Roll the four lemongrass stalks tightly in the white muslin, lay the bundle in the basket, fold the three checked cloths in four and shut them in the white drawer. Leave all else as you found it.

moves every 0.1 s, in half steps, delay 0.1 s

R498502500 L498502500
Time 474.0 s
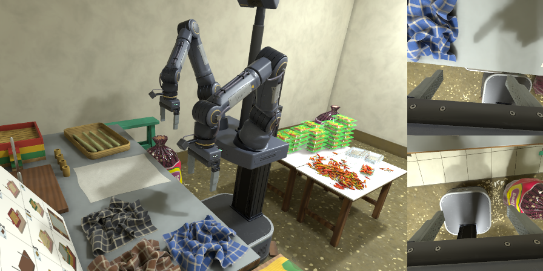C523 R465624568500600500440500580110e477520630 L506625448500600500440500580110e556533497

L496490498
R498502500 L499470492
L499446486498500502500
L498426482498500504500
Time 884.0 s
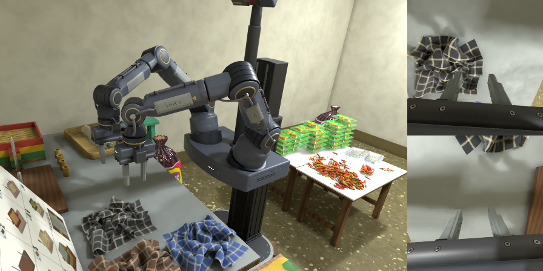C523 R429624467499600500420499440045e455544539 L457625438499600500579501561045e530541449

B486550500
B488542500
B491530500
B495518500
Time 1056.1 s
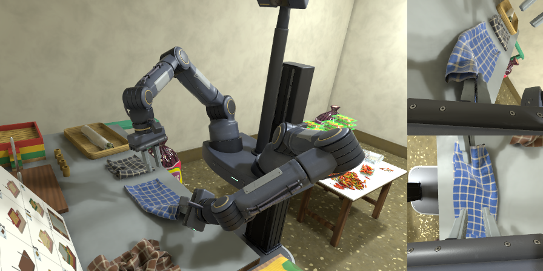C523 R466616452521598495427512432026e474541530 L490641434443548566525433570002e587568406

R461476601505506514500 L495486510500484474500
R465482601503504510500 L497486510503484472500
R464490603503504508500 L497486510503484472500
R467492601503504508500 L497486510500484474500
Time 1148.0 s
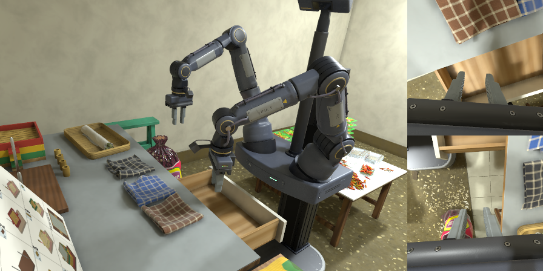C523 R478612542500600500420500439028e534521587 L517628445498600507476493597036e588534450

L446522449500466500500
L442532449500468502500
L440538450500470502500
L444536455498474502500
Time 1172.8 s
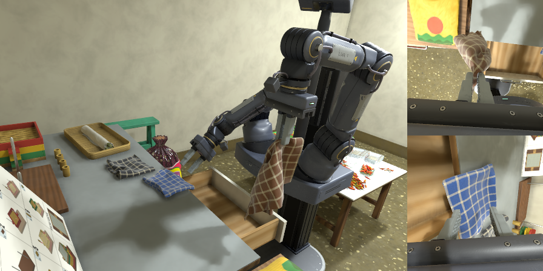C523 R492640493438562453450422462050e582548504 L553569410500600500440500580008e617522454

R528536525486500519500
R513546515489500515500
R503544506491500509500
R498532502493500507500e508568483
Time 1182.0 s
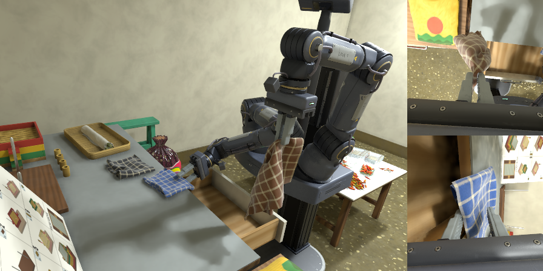C523 R486651489430534437475406477034e581590488 L553569410500600500440500580008e617522454

R503494506500500500492
R503494506
R502494504500500500492
R502494502
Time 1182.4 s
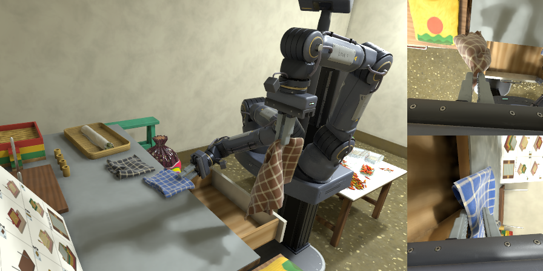C523 R487650490430534437475406477018e582589488 L553569410500600500440500580008e617522454

R500496502500500500493
hold
R500498502500500500496
hold
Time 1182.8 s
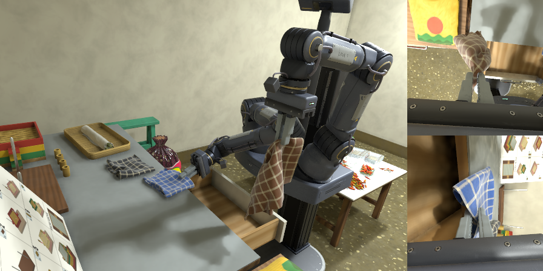C523 R487650490430534437475406477009e582589488 L553569410500600500440500580008e617522454

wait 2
R500500502500500500497
R500496502500500498497
R500490502504500496497
R500480502507500493500
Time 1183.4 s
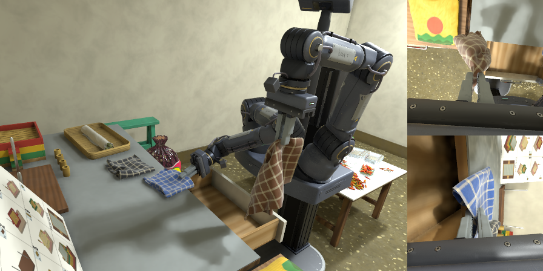C523 R487649490431535437474406476008e582588488 L553569410500600500440500580008e617522454

R500474502511500487500
R500470500514500483500
R500468500514500483500
R498470500514500483500
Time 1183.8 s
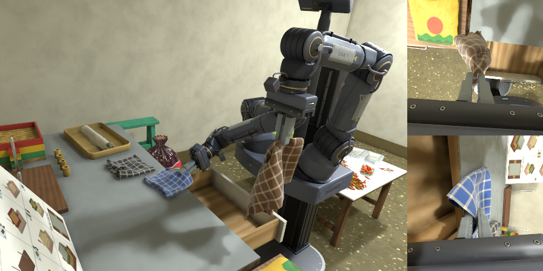C523 R487644489435547441465412468008e581575491 L553569410500600500440500580008e617522454

R496472500516500483500
R496472500516500483500
R498472498516500483500
R500476500511500487500
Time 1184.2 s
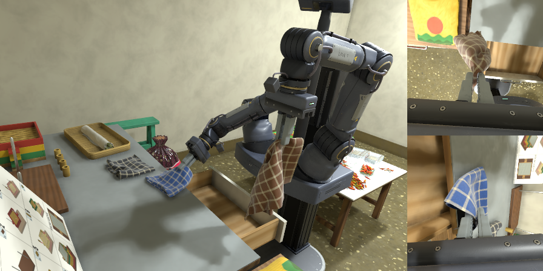C523 R486638489441561447455420459008e579557498 L553569410500600500440500580008e617522454

R500482500509500491500
R500490502
hold
hold
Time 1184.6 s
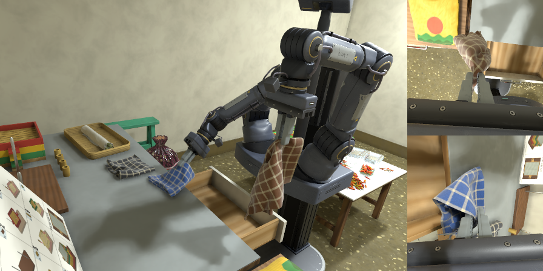C523 R486635489445567450451425455008e577546505 L553569410500600500440500580008e617522454

hold
hold
hold
hold
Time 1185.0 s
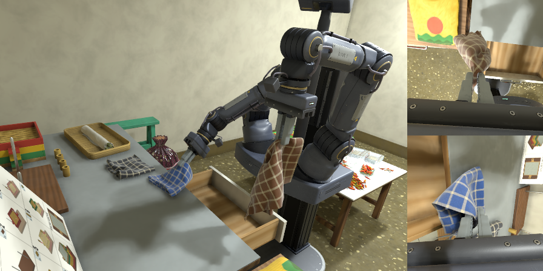C523 R486635489445567450451425455008e577546505 L553569410500600500440500580008e617522454

hold
R500498502
hold
R502502502498500502500
R502510502493500505500
R504520504489500511500
R503526506486500517500
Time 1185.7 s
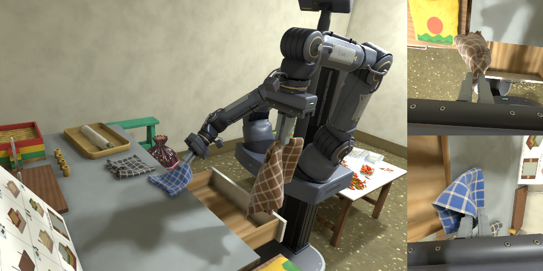C523 R486637489443564448453423457008e577548503 L553569410500600500440500580008e617522454

R505530509484500519500
R505532507482500520500e514610453
R505532507480500520500e514614459
R505530509480500522500
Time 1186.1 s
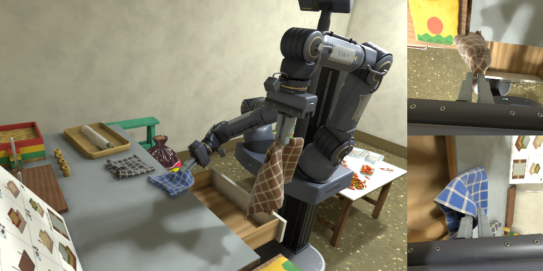C523 R487643489435549442464413467008e580567493 L553569410500600500440500580008e617522454

R503524508484500519500
R503518506489500513500
R502508502493500507500
hold
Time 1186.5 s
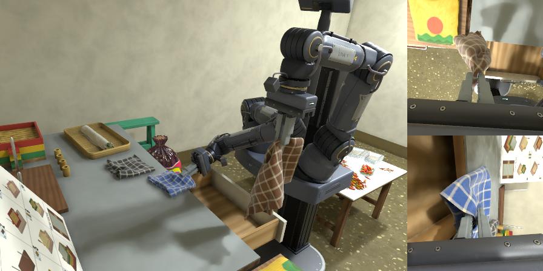C523 R488648491431535437474406476008e582586489 L553569410500600500440500580008e617522454

R500500502
hold
hold
R500498502498500500522
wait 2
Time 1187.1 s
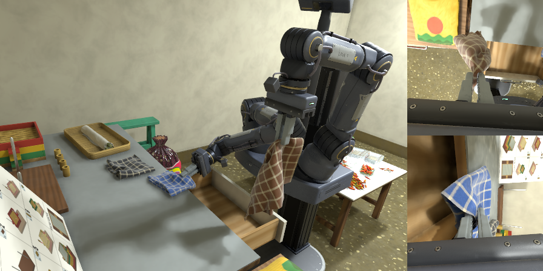C523 R488648490430534437475406477008e582588489 L553569410500600500440500580008e617522454

R502500502
hold
hold
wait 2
R503498506500500500520
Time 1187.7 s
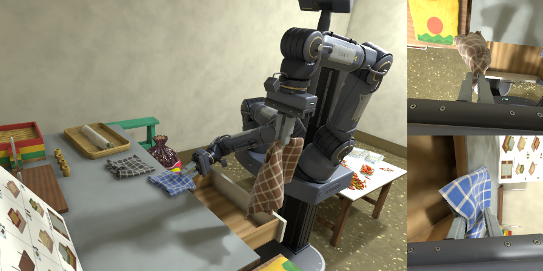C523 R488649490430534437475406477030e582588489 L553569410500600500440500580008e617522454

R509498511500502500500
R514500517
R520500520500504500500
R518502522500504500500
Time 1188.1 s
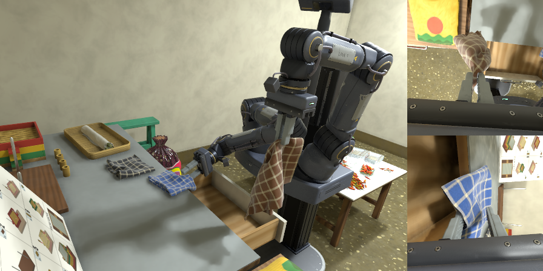C523 R490649493430534438475406477046e584588489 L553569410500600500440500580008e617522454

R518504522500506500500
R516506522500506500500
R516506520500506500500
R512504517
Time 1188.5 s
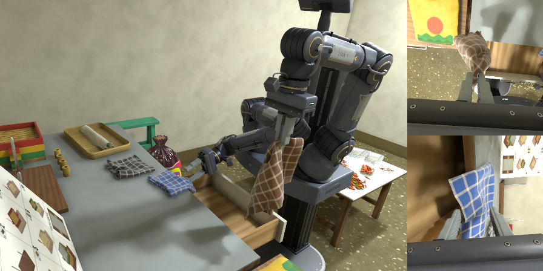C523 R494650497427534441474406478050e587588490 L553569410500600500440500580008e617522454

R509502513500502500500
hold
hold
hold
R496502498500502500540
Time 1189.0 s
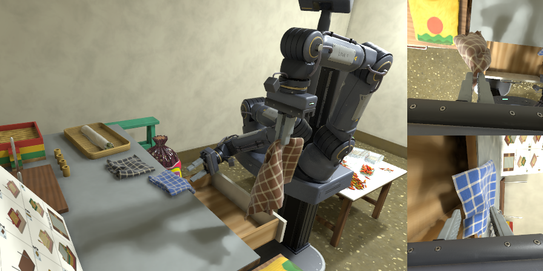C523 R495650499426534442473406479050e589589490 L553569410500600500440500580008e617522454

R490504495500502500540
R487508491500502500540
R483510490500502500540
R481510486500502500540
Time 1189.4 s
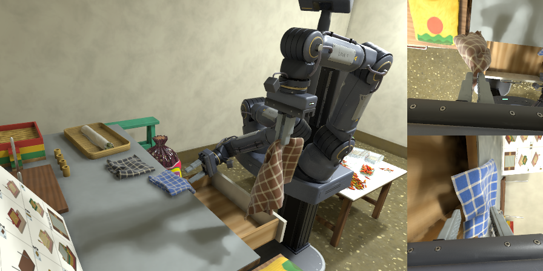C523 R493652497425534443473406479052e588589490 L553569410500600500440500580008e617522454

R481508488500500500540
R485506493498500500500
R490504497
hold
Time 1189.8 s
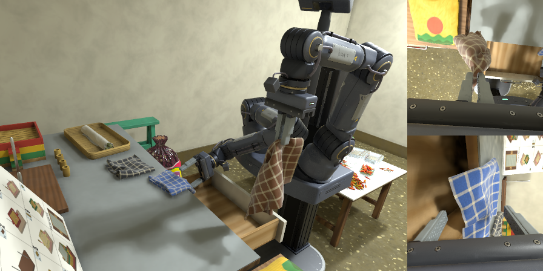C523 R489653494425534443473406479100e585590489 L553569410500600500440500580008e617522454

hold
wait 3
R492500495
R485500489
R476500482
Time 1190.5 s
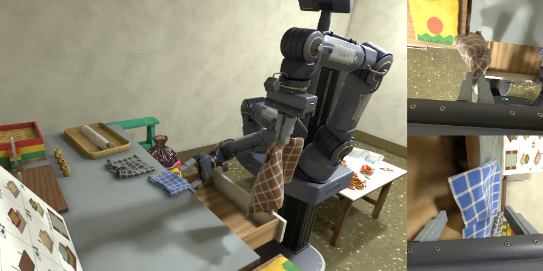C523 R489654494425534443473406479100e584590489 L553569410500600500440500580008e617522454

R472500479
R475500484e486500497
R485500491e496504498
hold
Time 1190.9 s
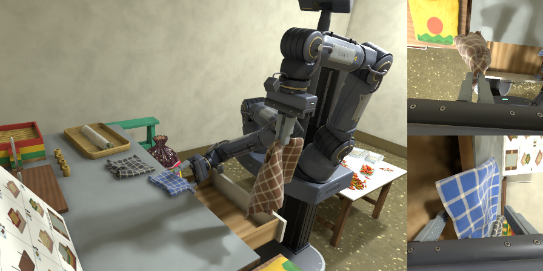C523 R483654490425534443473406480100e581589488 L553569410500600500440500580008e617522454

R498498502
hold
hold
R504494504500500500460
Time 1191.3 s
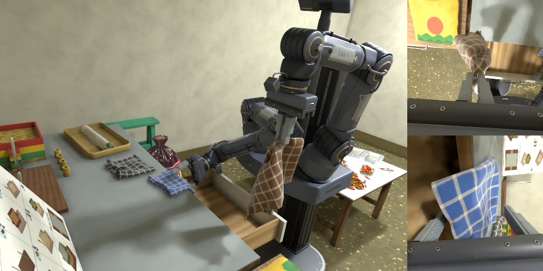C523 R482654489425534443473406479100e581590488 L553569410500600500440500580008e617522454

R505488507500500500460
R509482509500500500460
R511478509
R513476511
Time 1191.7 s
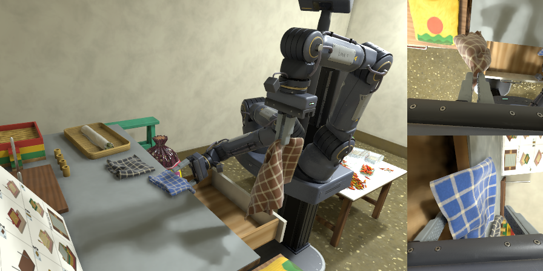C523 R483652490425534443473406479100e582588488 L553569410500600500440500580008e617522454

R511478511500500500460
R509482509500500500467
R505488507
hold
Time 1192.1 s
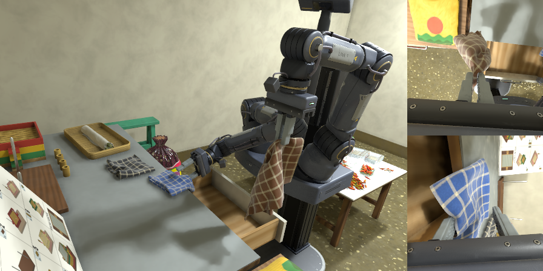C523 R486648491425534443473406479056e584584489 L553569410500600500440500580008e617522454

R500498502
hold
hold
R502498502
hold
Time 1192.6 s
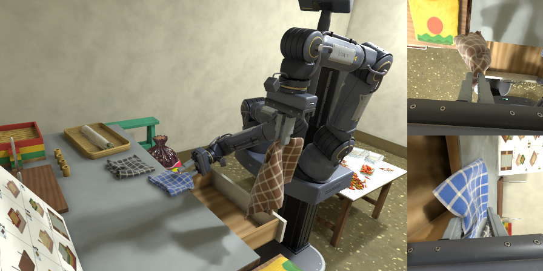C523 R486647492425534443473406479040e584583489 L553569410500600500440500580008e617522454

hold
hold
R500502502500500500460
R500506502
R498506502
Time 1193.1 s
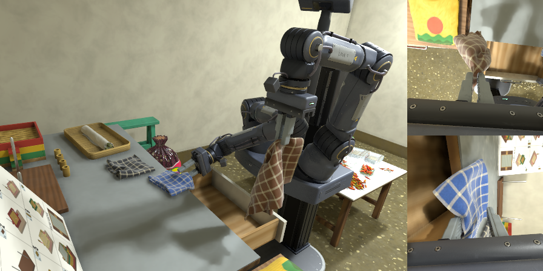C523 R486647492425534443473406479040e584583490 L553569410500600500440500580008e617522454

R498506502
hold
hold
hold
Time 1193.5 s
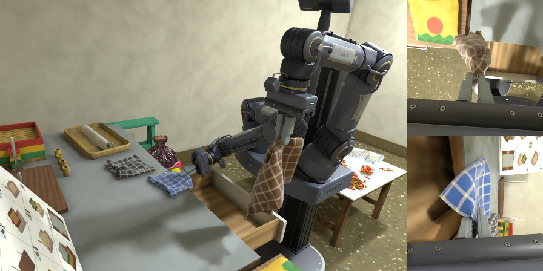C523 R486649492425535443473406479007e584585489 L553569410500600500440500580008e617522454

hold
hold
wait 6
R500490500502500496500
R498478498505500492500
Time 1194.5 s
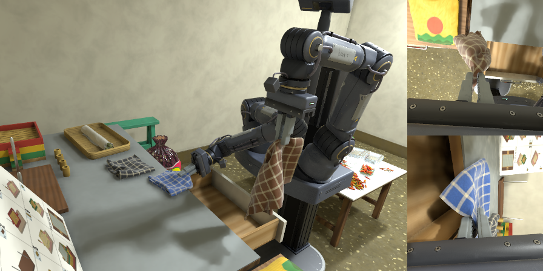C523 R486649492425535443473406479007e584585489 L553569410500600500440500580008e617522454

R494464497509500487500
R492458497511500485500
R492454497514500483500
R494454495514500481500
